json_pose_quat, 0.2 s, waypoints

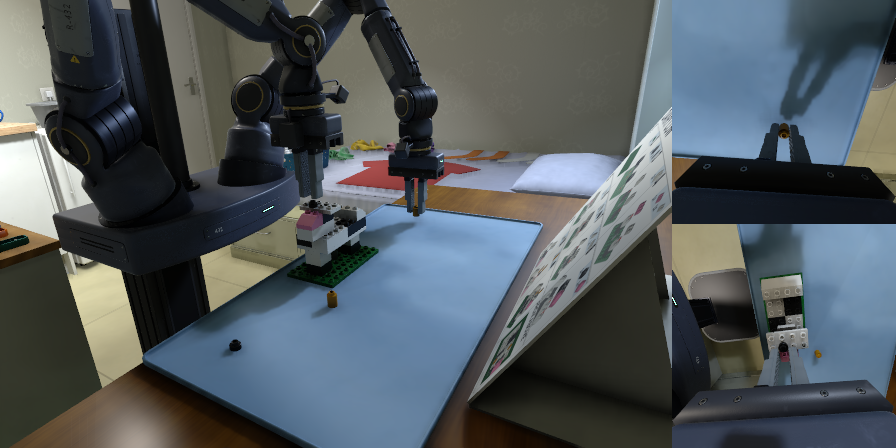R 379 -43 157, 0 0 -100, 100 -3 0, 14. L 429 267 38, 0 0 -100, -100 0 0, 14. Base. Camera 801 -587 346, -53 77 -34, 83 55 -7
{"right": {"position": [0.379, -0.043, 0.157], "rotation": [0.001, 0.717, 0.697, -0.001], "gripper": 0.014}, "left": {"position": [0.429, 0.267, 0.038], "rotation": [0.001, -0.709, 0.705, 0.000], "gripper": 0.014}, "base": [0.000, 0.000, 0.000]}

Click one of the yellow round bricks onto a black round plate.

{"right": {"position": [0.380, -0.059, 0.161], "rotation": [0.000, 0.750, 0.662, -0.002]}, "left": {"position": [0.426, 0.255, 0.053], "rotation": [0.001, -0.708, 0.706, 0.000], "gripper": 0.001}}
